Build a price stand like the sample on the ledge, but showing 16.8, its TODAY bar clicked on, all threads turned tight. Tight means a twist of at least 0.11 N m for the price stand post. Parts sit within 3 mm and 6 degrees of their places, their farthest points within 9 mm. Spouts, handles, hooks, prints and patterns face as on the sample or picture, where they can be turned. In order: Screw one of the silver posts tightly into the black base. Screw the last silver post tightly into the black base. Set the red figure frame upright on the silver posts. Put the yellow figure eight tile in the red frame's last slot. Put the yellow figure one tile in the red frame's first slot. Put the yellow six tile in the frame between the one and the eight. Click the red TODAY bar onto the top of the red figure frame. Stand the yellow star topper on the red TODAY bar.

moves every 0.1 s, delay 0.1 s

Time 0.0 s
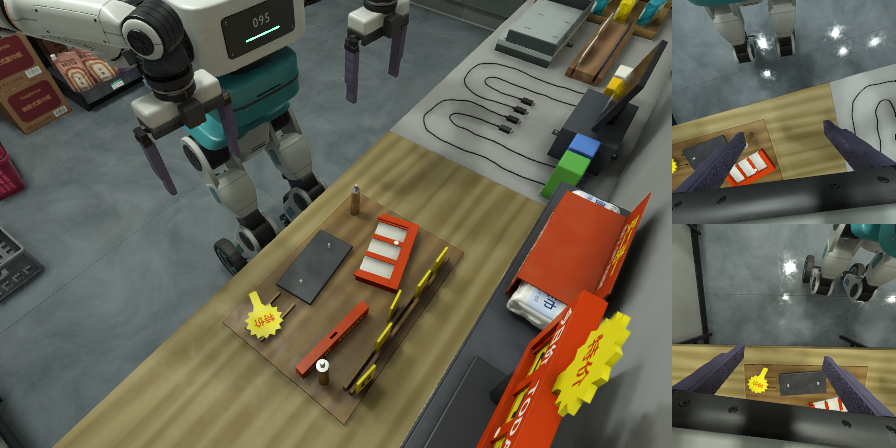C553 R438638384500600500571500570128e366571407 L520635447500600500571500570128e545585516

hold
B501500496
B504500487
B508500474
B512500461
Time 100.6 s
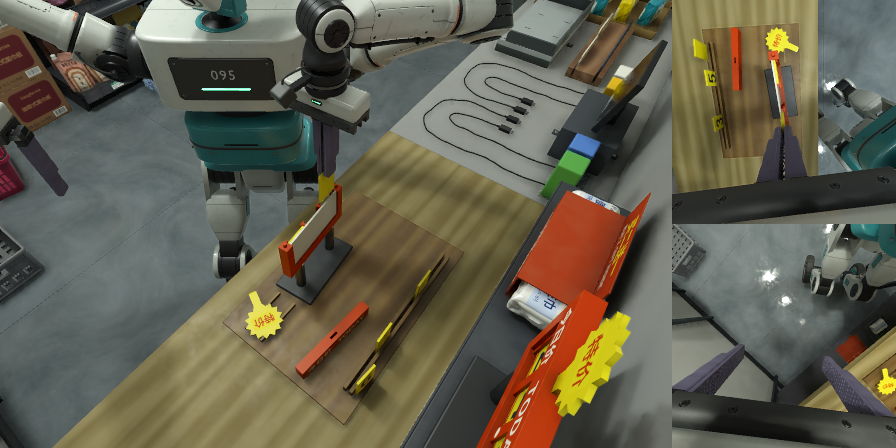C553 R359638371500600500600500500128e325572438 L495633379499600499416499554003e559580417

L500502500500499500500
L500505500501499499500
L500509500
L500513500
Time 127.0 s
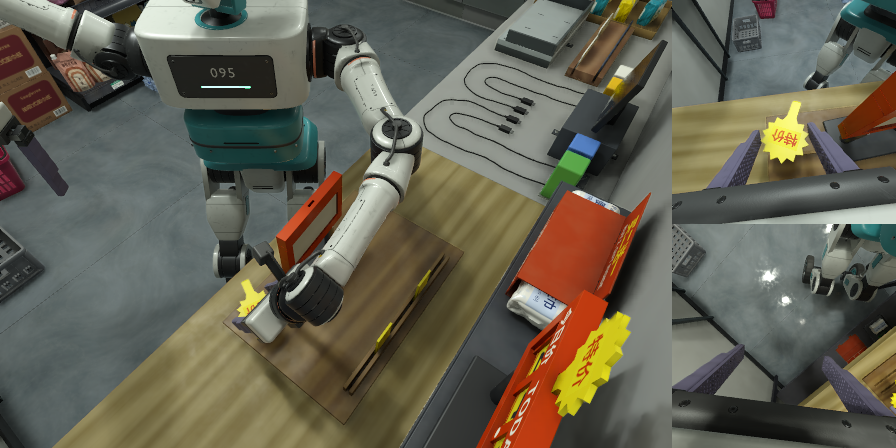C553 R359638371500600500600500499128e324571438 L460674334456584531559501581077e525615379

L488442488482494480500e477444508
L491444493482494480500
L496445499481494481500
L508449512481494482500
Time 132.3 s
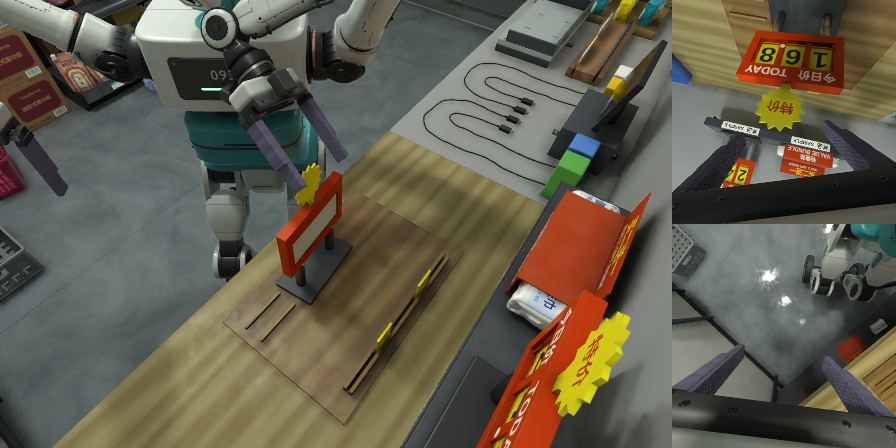C553 R359638371500600500600500499128e324572438 L495622367555559441549534580128e527555418

L514492492496503504500
L507495495
L503498499499500500500
hold
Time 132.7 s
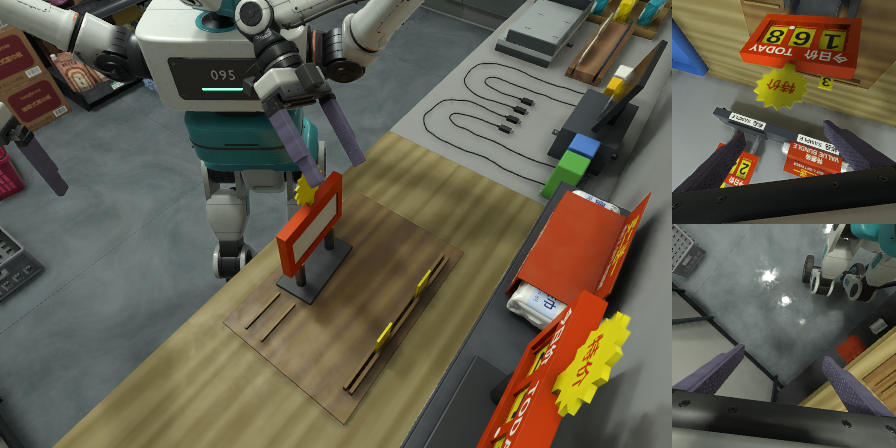C553 R359638371500600500600500499128e324572438 L501618364548559435550543575128e540559422

hold
hold
hold
hold
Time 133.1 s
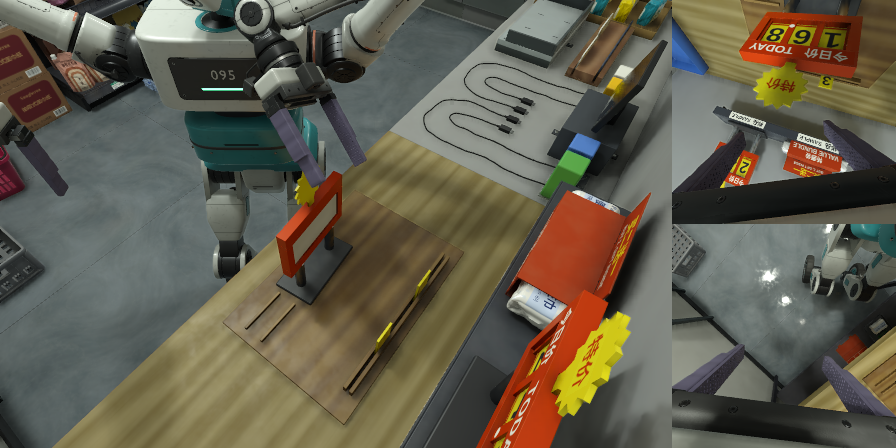C553 R359638371500600500600500499128e324572438 L501618364549558435550543575128e539559422

hold
hold
hold
hold
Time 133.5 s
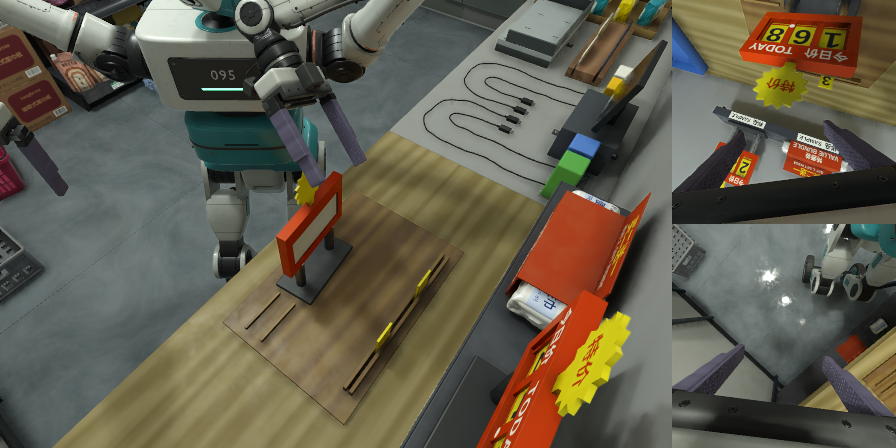C553 R359638371500600500600500499128e325571438 L501618364549558435550543575128e539559422

hold
hold
hold
hold
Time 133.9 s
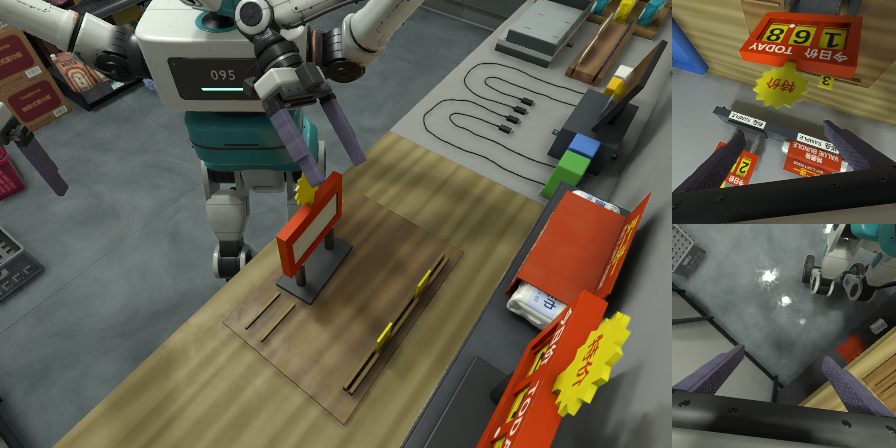C553 R359638371500600500600500499128e325571438 L501618364549558435550543575128e539559422

done
